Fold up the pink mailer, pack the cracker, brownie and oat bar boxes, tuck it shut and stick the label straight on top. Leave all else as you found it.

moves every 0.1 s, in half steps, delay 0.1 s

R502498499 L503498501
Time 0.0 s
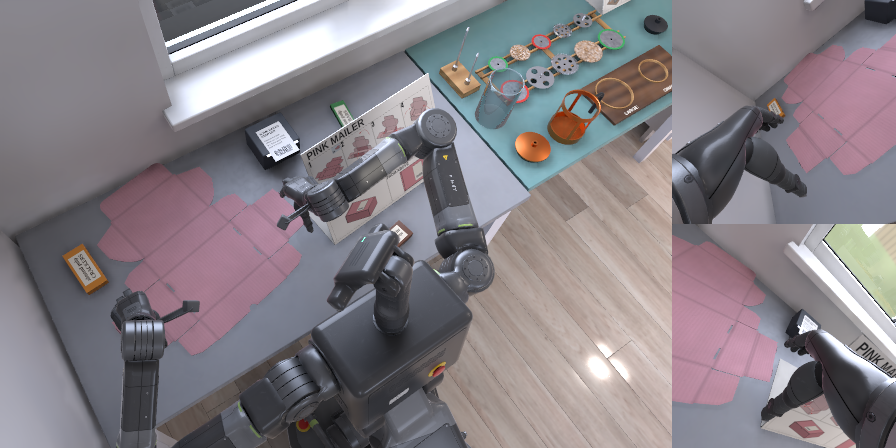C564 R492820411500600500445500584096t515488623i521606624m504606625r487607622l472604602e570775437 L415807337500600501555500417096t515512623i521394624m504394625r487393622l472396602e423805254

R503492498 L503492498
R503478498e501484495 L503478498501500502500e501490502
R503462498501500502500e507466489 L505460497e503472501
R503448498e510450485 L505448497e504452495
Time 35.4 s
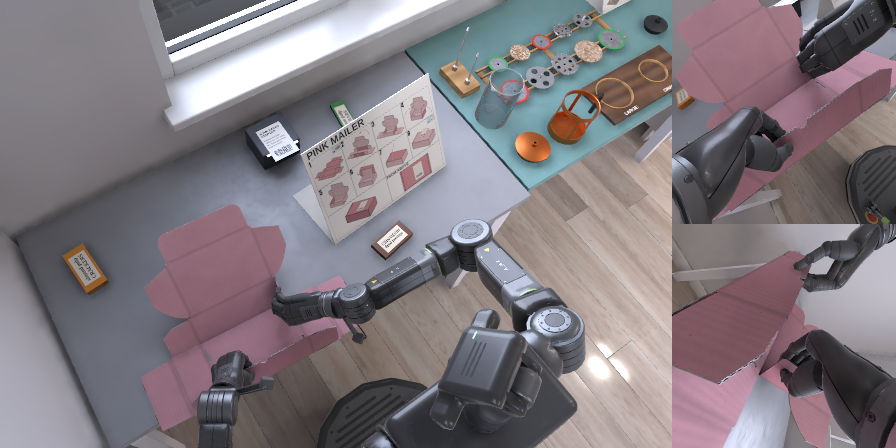C564 R486848360459567562415496448000t510548619i521558625m503559625r488560621l467556609e595805381 L465847316529596501528492404000t520454621i519443625m504446623r489449621l472446609e459800214

R510522494514508503500 L503506498
hold
hold
hold
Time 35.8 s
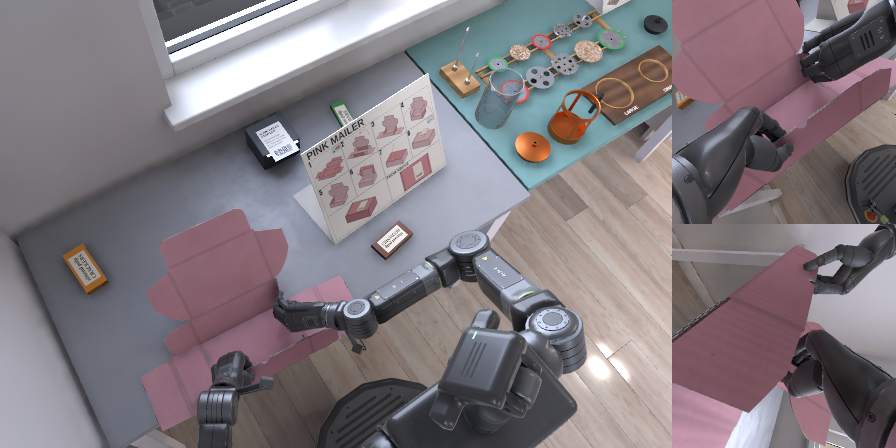C564 R487849359459560569413497451000t510547619i521558625m503559625r488560621l467556609e595811377 L465847316529596501528492404000t520454621i519443625m504446623r489449621l472446609e459800215

R509520499494500494500 L503506498501500502500
R510522494488500491500 L504506495504500502500t497478488r500505498
R512526493484502489500 L506506494507500503500
R513528490483502487500 L506506494508500505500
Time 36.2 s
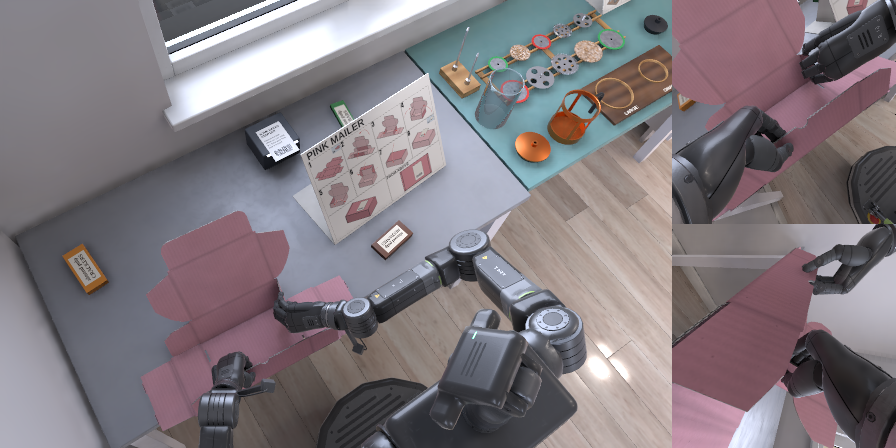C564 R487849358460563566413497450000t510547619i521558625m503559625r488560621l466556609e595810377 L465847316528596503528495404000t520454621i519443625m504446623r488450621l472446609e459799213

R513530490480500486500 L506504494508500505500i501521490m501507497r501506497
R515532491476500484500 L504504495507500503500
R515536491474500483500 Lt496478488i502520491
R514542489473500481500t509524487i499480491l510498500 Li503517493
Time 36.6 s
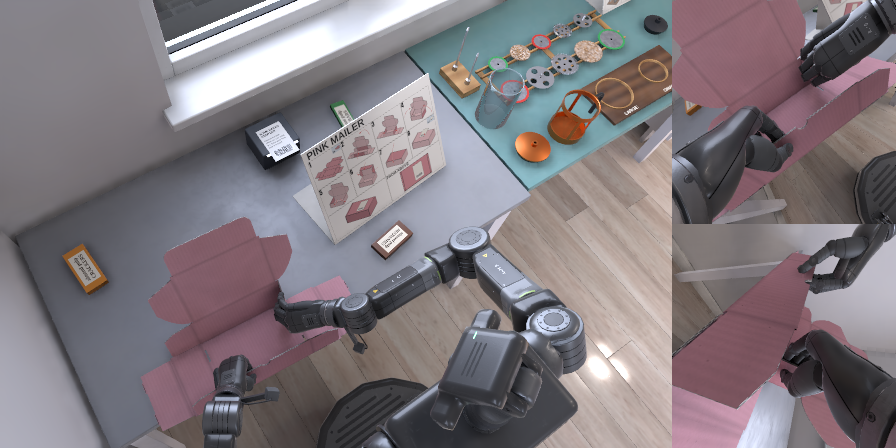C564 R489851356464572560413497451000t510547620i521558625m503558624r488559621l463558609e594809378 L466847315525597509528502404000t519454621i516444625m505446624r488450620l472446609e460797210

R508530498475500485500m501491497l505496499
R507526500477500485500i500479491l499498499e493482509
R507520503485502490500l496499500e497486507 Lt497478488i503519492m500507497r501505498
Ri502478490l495501500
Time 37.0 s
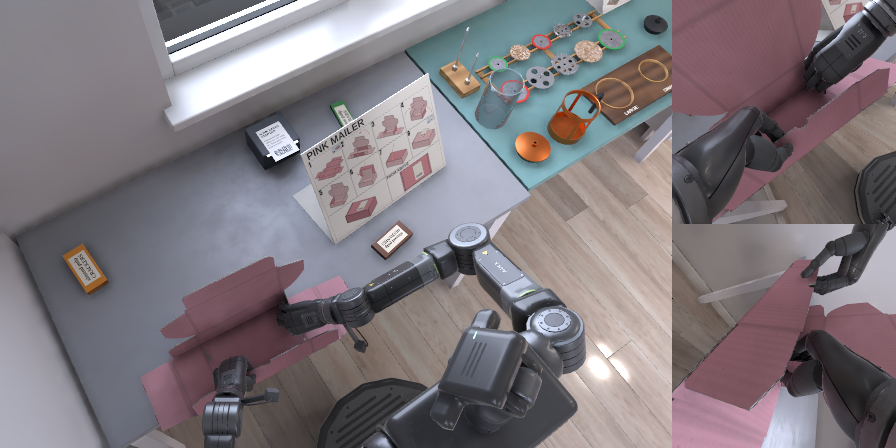C564 R490855354470582548413498450000t512547620i519559626m503558624r488558620l470555609e594806379 L466847315525596509528502404000t519454621i518443625m505446624r488450620l472446609e461797209

Rl496502501 Li499522489
R504510502496500498500 Lt494476487i493525486m499504497r500503498
R503508505t506523488i504477490l507499500
Li497523488
